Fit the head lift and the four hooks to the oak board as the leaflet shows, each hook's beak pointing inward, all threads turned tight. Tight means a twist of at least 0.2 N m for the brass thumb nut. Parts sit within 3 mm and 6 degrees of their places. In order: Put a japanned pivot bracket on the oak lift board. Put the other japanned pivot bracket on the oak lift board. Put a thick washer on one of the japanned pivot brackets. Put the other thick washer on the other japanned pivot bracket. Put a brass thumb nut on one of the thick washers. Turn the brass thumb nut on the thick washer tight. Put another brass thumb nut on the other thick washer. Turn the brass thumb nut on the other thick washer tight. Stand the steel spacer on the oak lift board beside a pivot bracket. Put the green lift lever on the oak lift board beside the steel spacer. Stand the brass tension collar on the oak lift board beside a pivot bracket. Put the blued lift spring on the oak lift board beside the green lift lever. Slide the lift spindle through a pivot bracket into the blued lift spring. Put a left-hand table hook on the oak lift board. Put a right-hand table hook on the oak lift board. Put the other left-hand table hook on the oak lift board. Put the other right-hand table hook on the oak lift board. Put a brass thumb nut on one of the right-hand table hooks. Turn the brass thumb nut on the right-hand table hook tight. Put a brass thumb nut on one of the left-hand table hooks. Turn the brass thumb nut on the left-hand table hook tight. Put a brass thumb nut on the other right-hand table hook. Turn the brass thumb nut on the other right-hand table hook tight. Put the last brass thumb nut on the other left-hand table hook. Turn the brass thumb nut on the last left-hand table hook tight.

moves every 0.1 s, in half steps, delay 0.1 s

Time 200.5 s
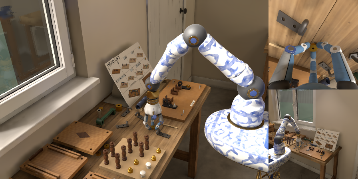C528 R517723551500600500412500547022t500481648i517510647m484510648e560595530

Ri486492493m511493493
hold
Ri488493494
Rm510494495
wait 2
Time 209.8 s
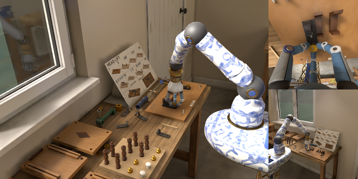C528 R551716595500600500592500538019t500481646i515510646m487508645e562596538

R498500501500616500500t500502499i497498499m502498499
R498500501500600500500t500500499i500501500m500500499
R501498502500518500500t500499500i501501500m499500500
R500496500500430500500t500498500i502501500m499500500
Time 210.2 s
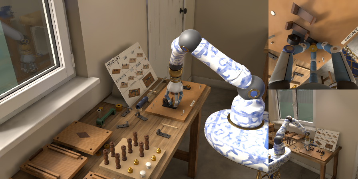C528 R550716595500600500585500447021t500480646i516510646m485509646e555601532

R502498499500392500500m499500500
R503502500500384500500i500499500m501499501
R503502500500382500500t500504499i495496498m504498499
R500498500500400500500t500508497i489493495m509494495
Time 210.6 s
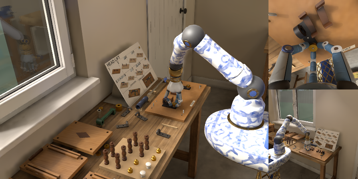C528 R551716595500600500600500502025t500478646i518511647m484509646e560597537

R500498500500482500500t500512495i485491492m513492492
R499500498500570500500
R499498498500610500500t500509497i489492494m509494495e470524470
R497498500500616500500t500507497i491494495m507495496
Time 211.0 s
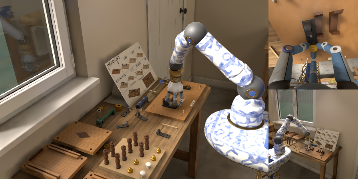C528 R551716595501600500592499538019t500480645i515510646m487508645e562596538

R498498501500618500500t500502499i497498499m502498499
R498498501500600500500t500499500i501500500m499500500
R498498501500518500500t500499500i501501500
R500498500500430500500t500498500i501501500m499500500
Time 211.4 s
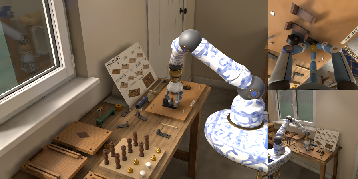C528 R550716595500600500585500447021t500480646i516510646m486510646e555601532

R503498500500390500500
R503500500500382500500t500501501i501498500m498500501
R503500500501384502500t500503501e525478524
R502500499501400502500t500504500
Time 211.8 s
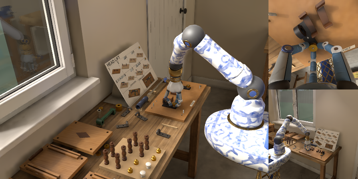C528 R551716595501600500599499513024t500478646i517511646m484510646e560597537

R500500500500482500500t500502499i497498499m503498499
R500500500500570500500t500506497i491494496m509495496
R499500498500610500500t500510495i485491493m514492493
R500500500500616500500t500508497i489494495m510494495
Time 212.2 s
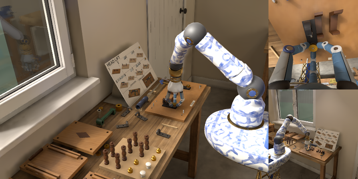C528 R551716595500600500596500528021t500480646i517510646m486509646e561596537

R498500501499616498500t500502500i497499499m502498499
R498498501500610500500t500499501i502502501m498501501
R500500503500568500500t500498500i502502500m497501500
R501500502500522500500t500497500i503502500m497501500
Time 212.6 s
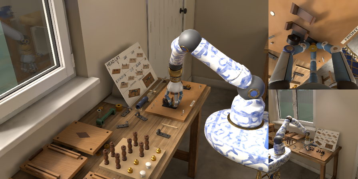C528 R550716595500600500584500445022t500480647i517510646m486509646e555601532

hold
R500500500500500500500t500499500
hold
R500500500500492500500m498501500
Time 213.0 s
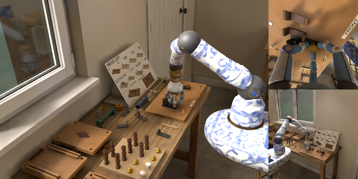C528 R550716595500600500577500437028t500477647i519511646m483510646e555602532

R500498500500450500500
R500496500500406500500m498501500
R500498500500386500500e524478519
R502500499500384500500t500503500i498499500m502499500
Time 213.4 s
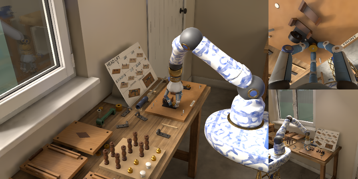C528 R550716595501600500598499480029t500477647i520512646m481511646e557599534

R502500499500384500500t500506500i496497500m503498500
R503500500500400500500m503498500
R500500500500482500500t500501499i499499499m501499499
R499500498500570500500t500506496i494496496m505497497
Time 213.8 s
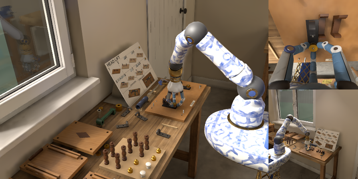C528 R551716595501600500586499551024t500480647i518510647m483510646e563595539

R500500500500610500500t500510495i488493494m510494495
R500500500500616500500t500508497i489494495
R498500501500618500500t500502500i497499499m502499499
R500500503500600500500t500498501i501502501m498501501
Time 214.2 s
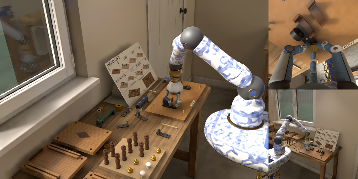C528 R550716595501600500596499474020t500481646i517509646m485508645e558599535

R501498502500518500500t500497501i502502501m497502501e494506492
R502498499500430500500t500497500i503502500m497501500
R502500499500390500500i502501500m498501500
R502500499500384500500t500504500i497499500m501499501
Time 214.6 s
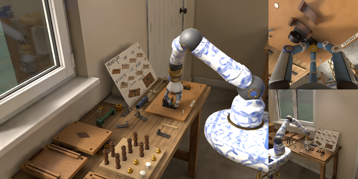C528 R550716595501600500598499480027t500478647i519511646m482510646e557600533

R502500499500384500500t500505500i496498500m502499501
R500500500501400502500i496498500m503498501
R500500500500482500500t500503498i497497498m503499498
R500498500500570500500t500507496i492493495m508496495
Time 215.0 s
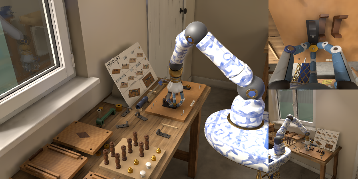C528 R551716595500600500586499551022t500481647i517511647m484509647e563595539

R500500500500610500500t500512494i487491492m511493493e468524472
R500498500500618500500t500508496i489494495m508495496
R498498501500616500500t500502499i497499499m502499499
R500498503500600500500t500499501i501501501m499501501
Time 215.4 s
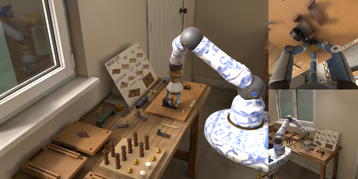C528 R550716594501600500596499473020t500482646i517509646m486509645e557599534

R501496502500518500500t500498501i502501501m498501501
R502498499500430500500t500498500i503502500m498501500
R502500499500390500500t500497500m498501500
R502500499500384500500t500504500i496498500m501499501
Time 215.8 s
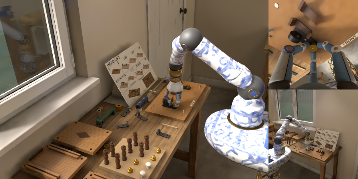C528 R550716595501600500598499480026t500479647i519511647m483510646e557600533

R502500499500384500500t500505498i495497498m503498499e526478525
R500500500500400500500t500509496i490494495m509494496
R500500500500482500500t500512494i486491492m513492493
R500498500498570501500t500512495
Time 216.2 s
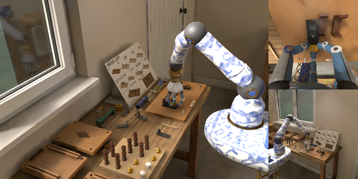C528 R551716595501600500586499550020t500481646i516511646m486509645e562595539

R499498498500608500500t500508497i492493496m506496497
R498498501500616500500t500506498i493495497m505496498
R498498501500616500500t500502499i497498499m502498499e469530469
R498500501500602500500t500500499i500501500m500500499
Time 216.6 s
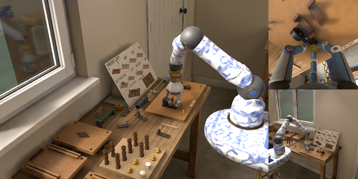C528 R550716594500600500596500473020t500481647i516510646m486509646e558599535

R500498500500518500500t500499500i501501500m499500500
R503498500500430500500t500498500i501501500m499500500
R503498500500390500500m499500500
R502500499500382500500i499498500m500499501
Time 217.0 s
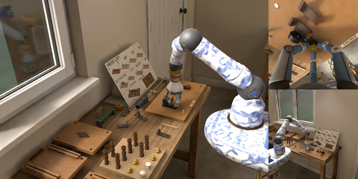C528 R550716595500600500595500469023t500479647i517511646m485510646e557600533

R502500499500384500500t500503499i498497499m501499500
R502500499501402502500t500507497i492494496m507495496
R500500500501482502500t500511495i487492493m512493493
R499500498500570500500t500511495i486491492m512493493
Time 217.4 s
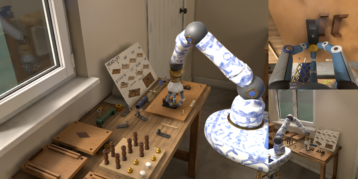C528 R551716595500600500586500551020t500481646i516511646m487508645e563595539

R497498500499610498500t500509496i488492494m509494495e467526470
R498498501500618500500t500507497i491494495m507495496
R498498501500616500500t500502499i497498499m502498499
R498498501500600500500t500499500i501500500m499500500
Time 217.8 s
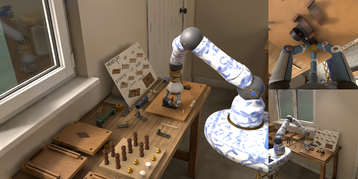C528 R550716594500600500596500473019t500481645i516510646m487509645e558599534

R501498502500518500500t500499500i501501500
R502498499500430500500t500499500i501501500
R502498499500390500500e522478520
R502500499500382500500t500499501i501500501m497501502
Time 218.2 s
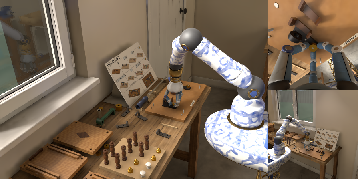C528 R550716594500600500598500479024t500479646i518512646m486509645e557600533

R502502499500384500500t500503499i495496498m503498499
R501500502500400500500t500508497i489493495m509495496
R500498500500482500500t500511495i486490492m514492492
R499498498500570500500m511494494
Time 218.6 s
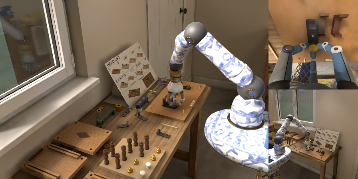C528 R551716595501600500586499551020t500480646i515511646m487508645e562595539

R497498500500610500500t500509496i490492494m508494495
R497498500500616500500t500507497i491494495m506495496
R498498501500618500500t500502499i497498499m502498499
R498498501500610500500t500499500i501500500m500501500e471528475
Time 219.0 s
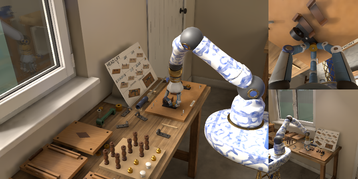C528 R551716594501600500599499485019t500480645i516510646m488508645e558599534

R500498503500568500500t500499500i501501500m499501500
Rt500499500i501501500
hold
hold
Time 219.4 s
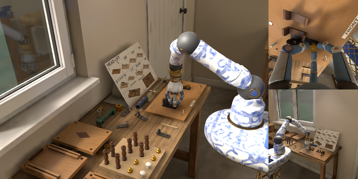C528 R550716595500600499577500437024t500479646i517511646m486511645e554603531

R500500500500450500500m501497499
R502498499500402500500t500501500
R503498500501386502500
R502500499501384502500t500498501i500498501m497500501
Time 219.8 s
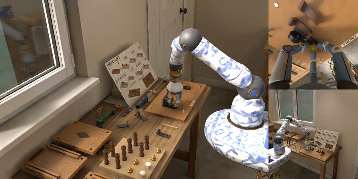C528 R550716594500600500598499480024t500479646i517512646m485509645e556600533

R502500499500384500500t500501500i498498499m501499500
R501500502500400500500t500505498i492495496m507496497
R500500500500482500500t500510496i487492493m513493494
R499498498500570500500t500510496i488490493m511494494e478518477
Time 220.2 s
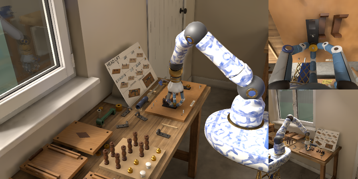C528 R551716595500600500586500551021t500479646i516511645m487507645e563595539

R497498500500610500500t500508497i490492495m508495496
R497498500500618500500t500506498i492495496m506495497
R498498501500618500500t500502499i497498499m502498499
R498500501500600500500t500499500i500501500m500500499
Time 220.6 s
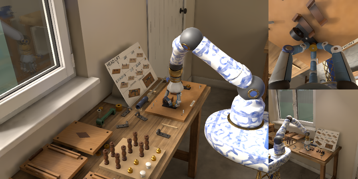C528 R551716594500600500599500484020t500480646i516510645m488508645e557599534

R498498501500516500500t500499500i501501500m499500500
R501498502500430500500t500499500
R503498500500392500500
R502500499500384500500t500501501i502499501m497501501
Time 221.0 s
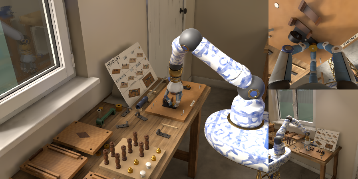C528 R550716595500600500598500479024t500478646i517512646m485509645e556600533

R502500499500382500500t500503501e525480524
R501500502500400500500t500504501
R500500500500482500500t500502499i497498499m502499499
R500500500500570500500t500506497i491495496m509495497
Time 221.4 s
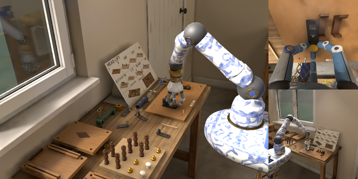C528 R551716594501600500587499550025t500480647i519511647m483510646e562595538

R499500498500608500500t500510495i486492493m513493494
R499500498500616500500t500507497i489494495m509495496
R498500501500618500500t500502499i498499499m501499499
R498498501500600500500t500499501i502502501m497501501
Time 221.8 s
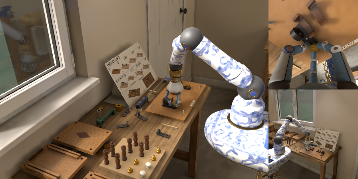C528 R550716594500600500596500473020t500481646i517509646m487508645e557599534

R501498502500516500500t500498501i503502501m496501501e492508491
R503498500500430500500t500497500i503502500m496501500
R502500499500392500500i502501500
R502500499500384500500t500501500i497499500m502499501
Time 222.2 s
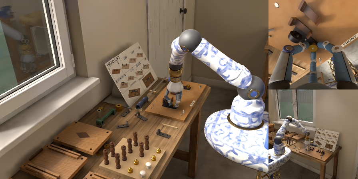C528 R550716595500600500598500480027t500478647i520511647m483510646e556601533

R503500500500384500500t500501500i496498500
R501500502501400502500i496498500
R500500500501482502500t500503499i498498499m502499499
R499500498500570500500t500507497i493495496m507496496
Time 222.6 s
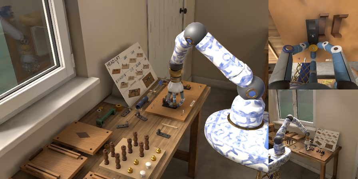C528 R551716595500600500586500551024t500478647i517511647m485509647e562595538

R496500498499608498500t500511495i488492493m511494493
R497500500499616498500t500508497i489494495m509494495
R498498501500618500500t500501500i497499499m502498499
R500498500500600500500t500498501i501501501m498500501e474526475
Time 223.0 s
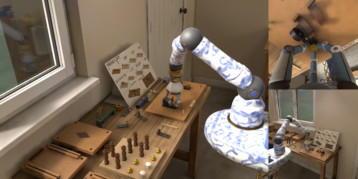C528 R550716594501600499596499473020t500481646i517510646m487509645e557600534

R501498502500518500500t500497501i502502501m497500501
R501498502500430500500t500497500i503502500m497501500
R502498499500390500500
R502500499501384502500t500504500i497498500m501499500
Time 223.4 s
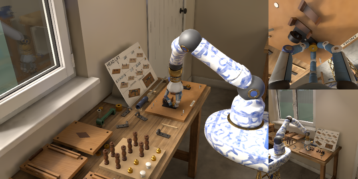C528 R550716595501600500598499480026t500477647i519511647m484509646e556601533

R502500499501384502500t500503499i497498499m502498499
R503500500500400500500t500506498i492495497m507496497
R500500500500482500500t500501500i498498499m501500500
R499500498500570500500t500506498i494494497m504498498
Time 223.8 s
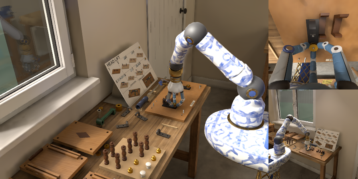C528 R551716594500600500586500551021t500480646i517511646m487508645e562595538

R499500498500608500500t500510496i489492494m509494495
R497500500500616500500t500509497i489494495e464530470
R498498501500618500500t500502499i496499499m502498499
R498498501500602500500t500499500i501501500m498501500
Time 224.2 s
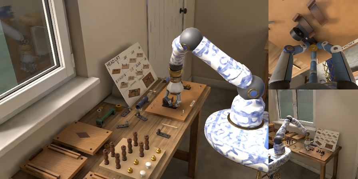C528 R550716594500600500596500473020t500481646i517509646m487509645e557599534

R501498502500518500500t500498500i502502500m498501500
R503498500500430500500t500497500i502502500m498501500
R502498499500390500500i502501500m498501500
R502500499500382500500t500501500i498499500m499499501
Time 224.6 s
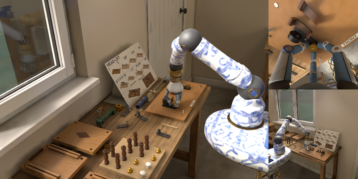C528 R551716594500600500598500479026t500477647i519511646m485510645e556600533

R502500499500382500500t500501500i496498500m501498501
R501500502500400500500i496498500
R500500500500484500500t500502499i498498499m501499499e500502500
R499500498500570500500t500507497i493494496m506496496
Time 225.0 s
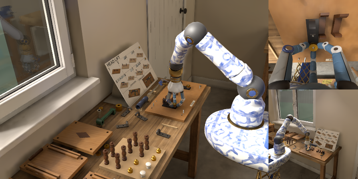C528 R551716594501600500586499550024t500478647i517512647m485509646e562595539

R496500498500608500500t500511495i489491493m510494494
R497500500500616500500t500507497i490494495m508495496
R498500501500618500500t500501500i497499499m502498500
R498498501500608500500t500498501i501501501m498500501
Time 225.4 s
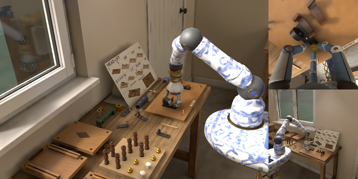C528 R550716594500600500596500473020t500481645i516510646m487508645e557600534

R501498502500566500500t500497501i502502501m498501501
R501500502500524500500t500497500i502502500m498501500
hold
Rt500500499
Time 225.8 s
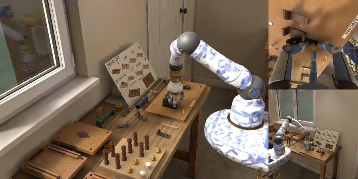C528 R550716595500600500577500436026t500477646i518512647m484510646e554603531

R500500500500490500500t500501500
R500498500500450500500e507492505
R500498500500406500500
R502500499500388500500m498501500
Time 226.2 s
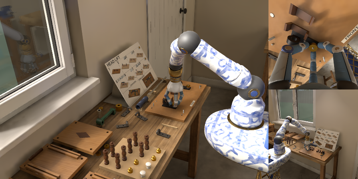C528 R550716594500600500591500459026t500478646i519513646m484510646e554602531

R503500500500384500500t500502500i499498500m500499501
R503500500500384500500t500504500i497496500m502499501
R503500500501400502500t500504500
R500500500501482502500t500501500i498498499m502499499
